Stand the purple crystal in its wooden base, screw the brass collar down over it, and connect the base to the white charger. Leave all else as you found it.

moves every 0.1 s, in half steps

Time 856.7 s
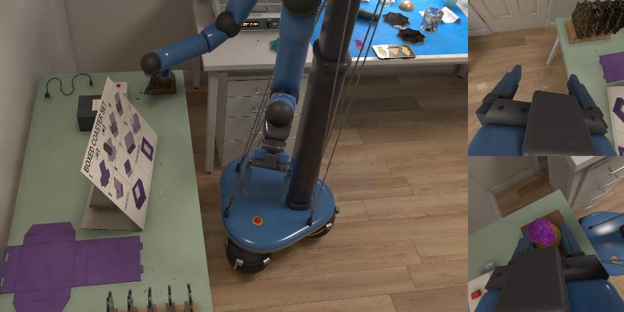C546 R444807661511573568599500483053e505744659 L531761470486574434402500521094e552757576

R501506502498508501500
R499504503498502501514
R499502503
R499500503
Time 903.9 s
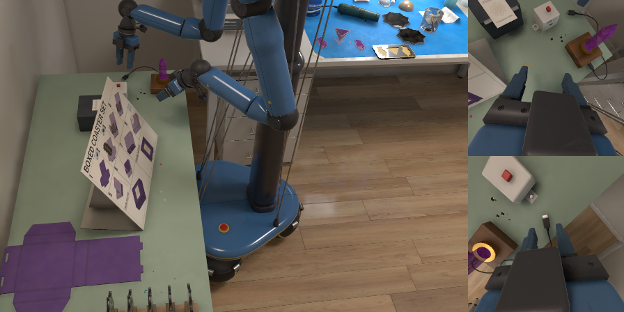C546 R403804670489597479412500547039e489756671 L451788611446574539558499581070e548748542

hold
R500500500
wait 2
R502500499
R504500498
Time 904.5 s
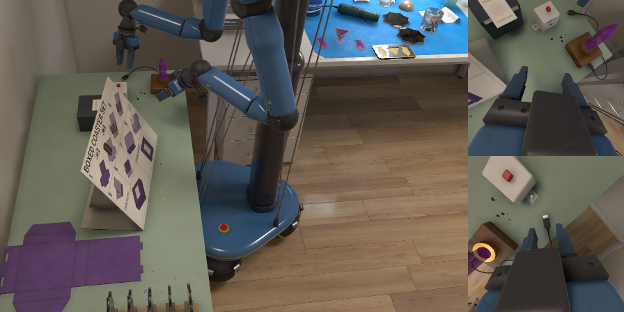C546 R404805670489597479412500547039e489756671 L451788611446574539558499581070e548748542

hold
hold
hold
R500506500
R500516500
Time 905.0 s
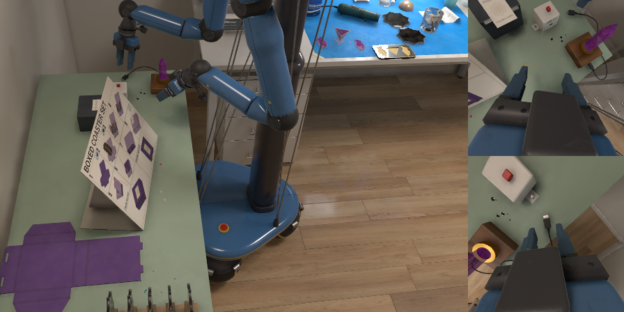C546 R404806670489597479412500547039e489756671 L451788611446574539558499581070e548748542

R500528500
R499536498500502500500
R497540499
R498538501
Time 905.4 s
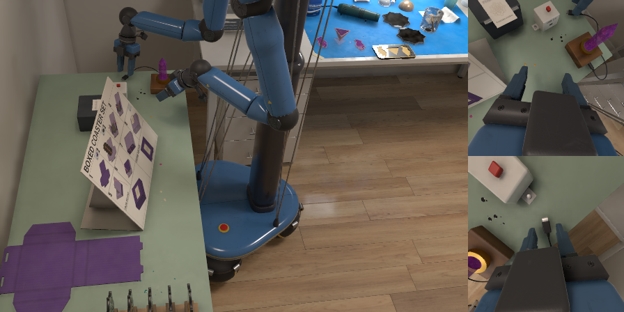C546 R404814670489597479412500547039e489756671 L451788611446574539558499581070e548748542

R500528500
R500518500
R500512500
R500506500
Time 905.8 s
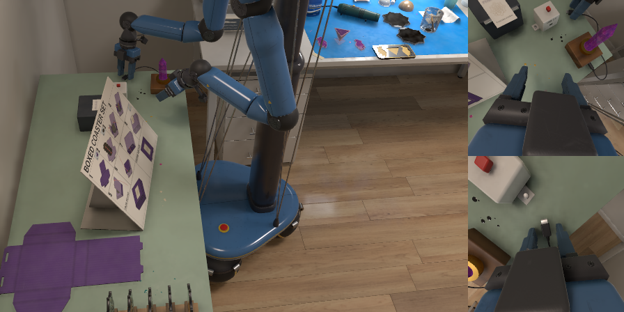C546 R403818670489597479412500547039e489756671 L451788611446574539558499581070e548748542

R500502500
hold
hold
R500500500500500500461
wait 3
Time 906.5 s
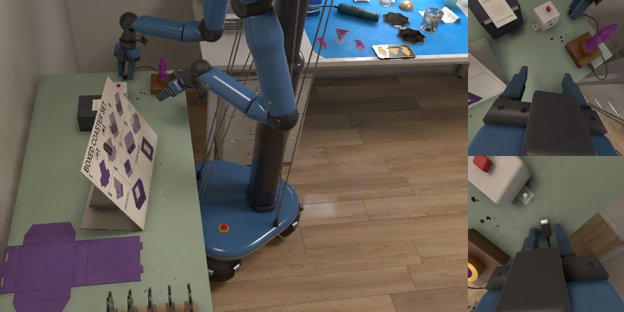C546 R403818670489597479412500547028e489756671 L451788611446574539558499581070e548748542

hold
hold
hold
hold
R500496500
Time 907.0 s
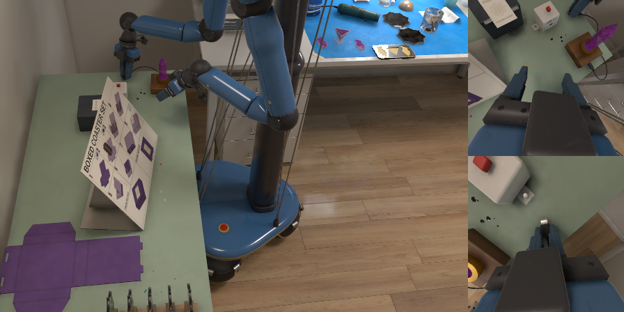C546 R403818670489597479412500547016e489756671 L451788611446574539558499581070e548748542

R500488500
R503478496500504500500
R506468490500510500500
R513460482498520501500
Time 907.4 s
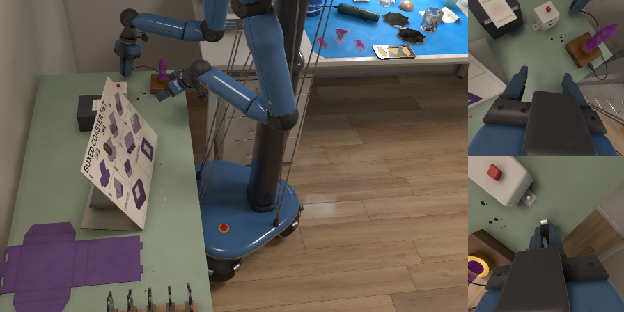C546 R404812668487597480415500552016e490757670 L451788611446574539558499581070e548748542

R521454471499532503500
R524452460497542504500
R527454453496548505500
R530460454494550506500
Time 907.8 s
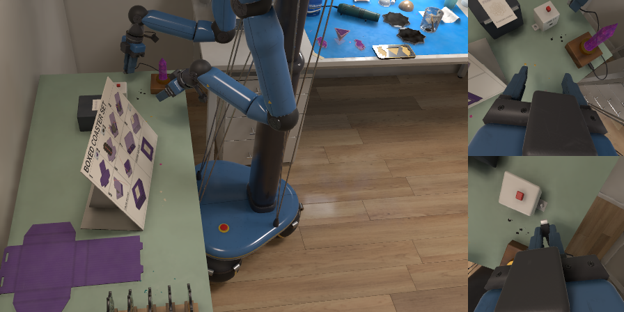C546 R410802659478596484437498577016e501757670 L451788611446574539558499581070e548748542

R531468456495552503500
R530484459495552498500
R527502462498550496500
R525518466501544493500 L500500500
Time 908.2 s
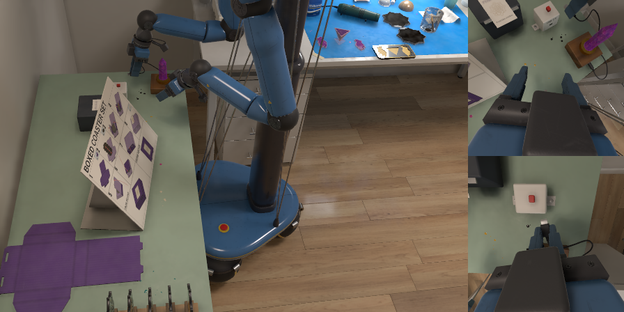C546 R416800651474596492471500596016e509756672 L451788611446574539558499581070e548748542

R521530472501536493500
R516538475502526495500
R510542476501514497500
R502540478
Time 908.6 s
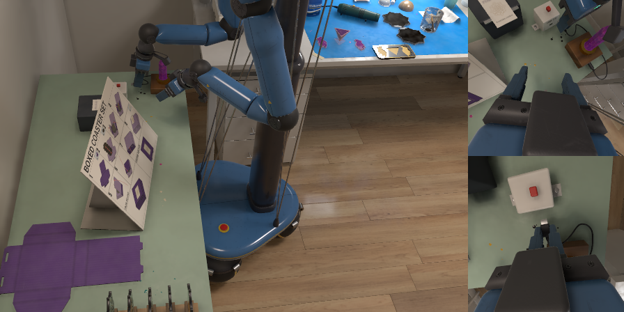C546 R419809645476597497487500599016e509756674 L451788611446574539558499581070e548748542

R498536483
R493526488
R491516491500498500500
R492508493
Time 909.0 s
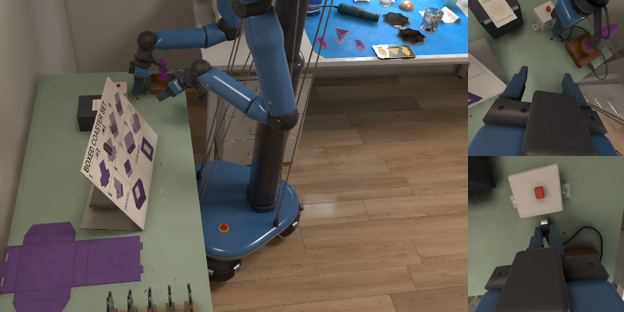C546 R418814642476597497486500599016e506756674 L451788611446574539558499581070e548748542

R494502497
hold
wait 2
R498500501
R496500500
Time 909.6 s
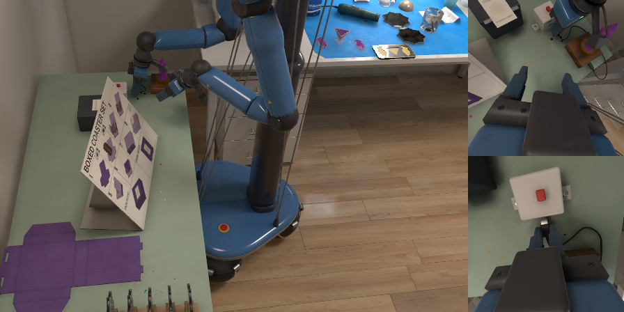C546 R417814642476597497486500599016e506756674 L451788611446574539558499581070e548748542

R493498499499500498500
R490498499
R490500499
R490500499
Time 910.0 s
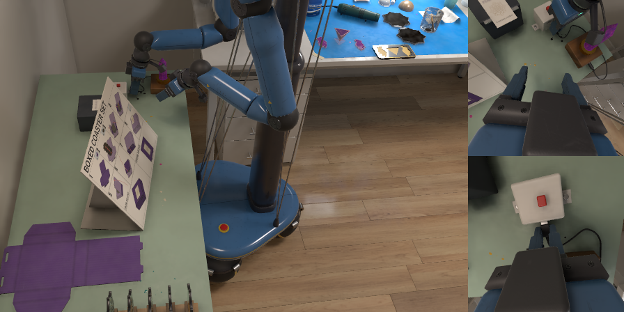C546 R415814642477597496486500599016e504756673 L451788611446574539558499581070e548748542

R488498499
R488498499
R486498499
R483500498
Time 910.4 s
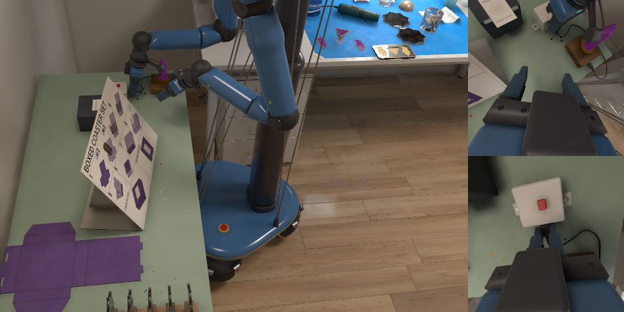C546 R414814642478597497486500599016e502756672 L451788611446574539558499581070e548748542

R480500497
R483500498
R486500499
hold
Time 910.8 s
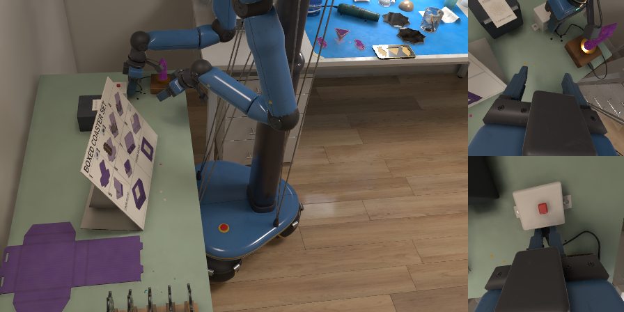C546 R413814642478598497486500599016e500757671 L451788611446574539558499581070e548748542

hold
hold
R490500499
R496500500
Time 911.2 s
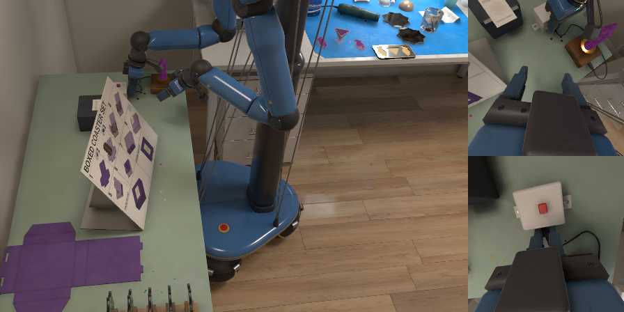C546 R413814642478597497486500599016e501757671 L451788611446574539558499581070e548748542

R498500501
R501498502
hold
hold
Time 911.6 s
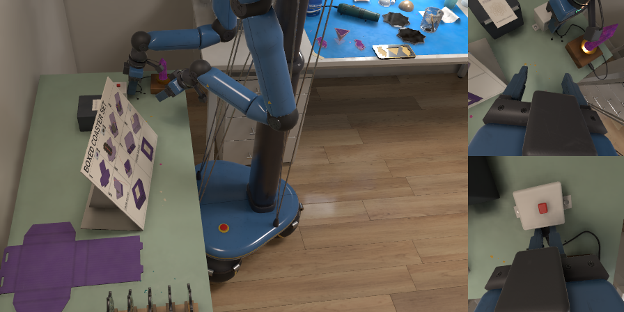C546 R413814642477597496486500599016e502756672 L451788611446574539558499581070e548748542

hold
R500498500501500502516
hold
hold
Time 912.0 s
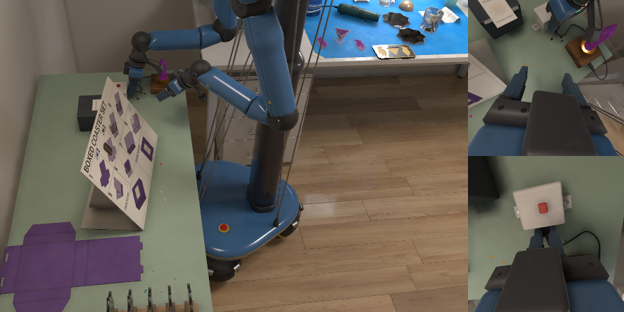C546 R413814642476597497486500599019e502756672 L451788611446574539558499581070e548748542

hold
R503500501
hold
R500498500
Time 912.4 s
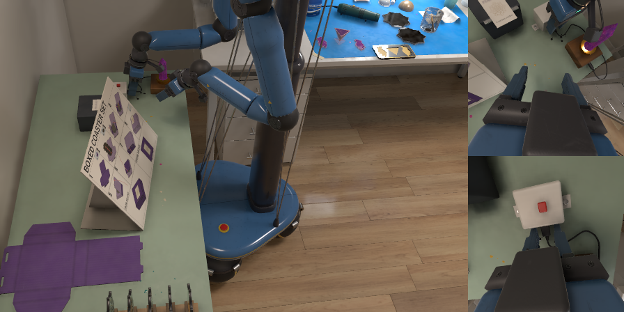C546 R413814642476597497486500599032e502756672 L451788611446574539558499581070e548748542

R502494499
R504486500
R505474502
R506460503
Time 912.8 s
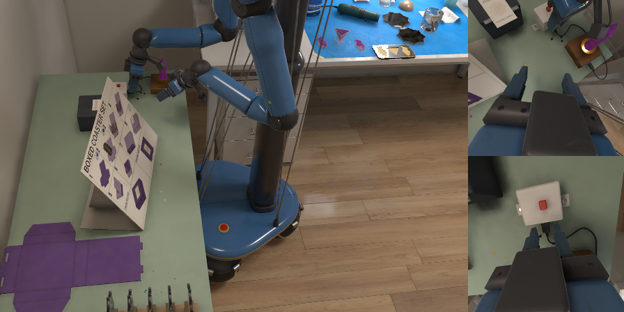C546 R414809642476597497486500599032e503756672 L451788611446574539558499581070e548748542

R506446503
R500436504500500504538
R489430508499500510500
R476426515499502514500
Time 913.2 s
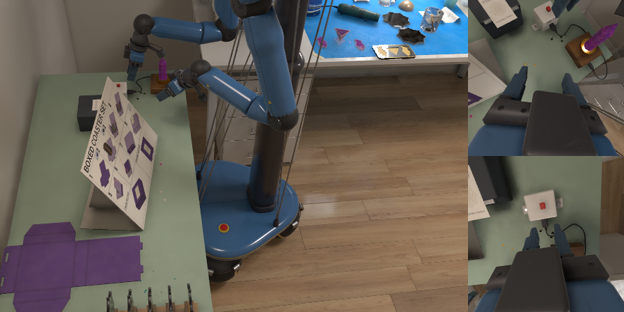C546 R413795644471596496486500599032e504756673 L451788611446574539558499581070e548748542

R466426521497502520500
R457430526497500524500
R448432530497500529500
R443434533498502533500
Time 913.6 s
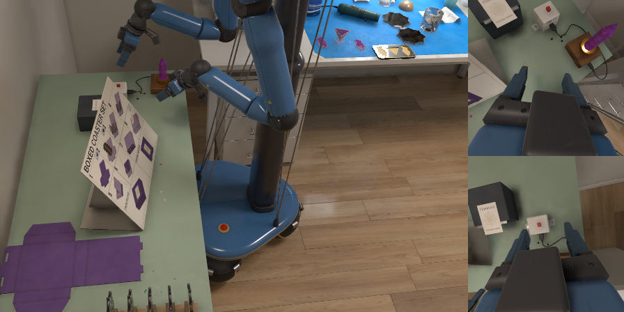C546 R403779650453588494487500599070e503756672 L451788611446574539558499581070e548748542

R446438534498502533500
R454444529497502529500
R462452523496502522500
R472466515498500517500
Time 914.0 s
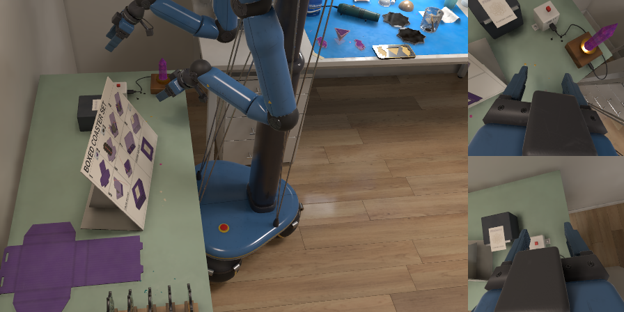C546 R393768656436577492488500599070e502756671 L451788611446574539558499581070e548748542

R481478510499500512500
R489488506499502507500
R496494502
hold
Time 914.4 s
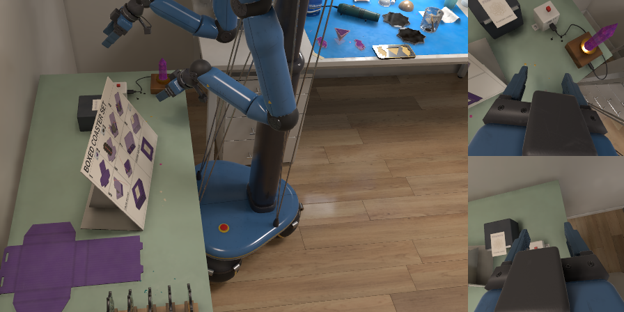C546 R391765657433574492488500599070e502756670 L451788611446574539558499581070e548748542

hold
hold
hold
hold
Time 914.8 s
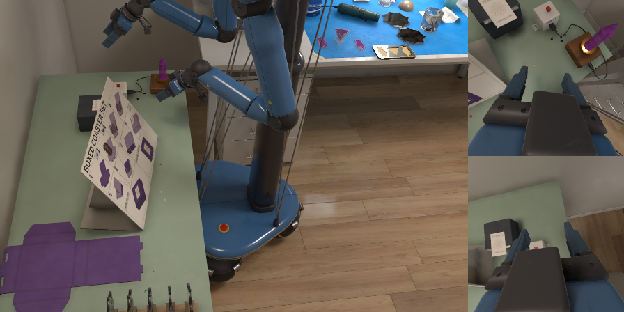C546 R391765657433574492488500599070e502756671 L451788611446574539558499581070e548748542

hold
hold
hold
hold
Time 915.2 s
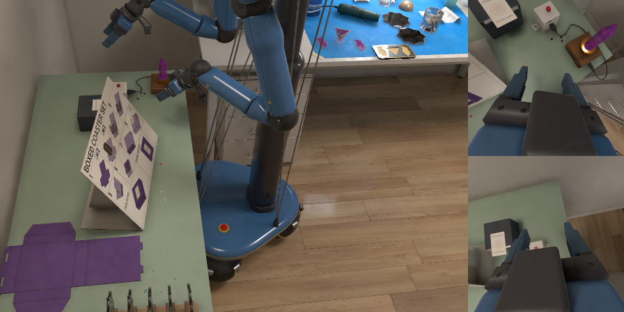C546 R391765657433574492488500599070e502756671 L451788611446574539558499581070e548748542

done
